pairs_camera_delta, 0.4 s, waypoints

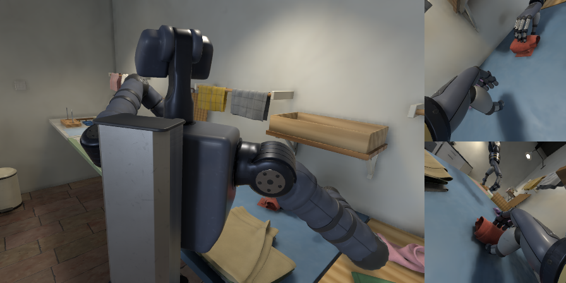R 292 264 1036, -40 65 65, -64 -71 31, 51, tips 15 14 124, 21 80 125, 4 80 126, -13 81 122, -28 82 109. L 22 156 1115, 11 94 33, -92 22 -31, 40, tips 15 -19 124, 21 -74 126, 4 -74 125, -12 -75 122, -28 -77 109. Base. Camera 556, 5 -96 -27

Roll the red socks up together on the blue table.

R: position x=-1 y=+3 z=+1 rotation rx=-0.1 ry=-0.1 rz=+0.3 grip=-14 thumb thumb_x=+0 thumb_y=+6 thumb_z=+0 index index_x=+0 index_y=-8 index_z=+0 middle middle_x=+0 middle_y=-10 middle_z=+0 ring ring_x=+0 ring_y=-9 ring_z=+0 little little_x=+0 little_y=-9 little_z=+0 | L: grip=+1 thumb thumb_x=+0 thumb_y=+0 thumb_z=+0 index index_x=+0 index_y=+0 index_z=+0 middle middle_x=+0 middle_y=+0 middle_z=+0 ring ring_x=+0 ring_y=-1 ring_z=+0 little little_x=+0 little_y=+0 little_z=+0 | base forward=+0 left=+0 turn_left=+0.0
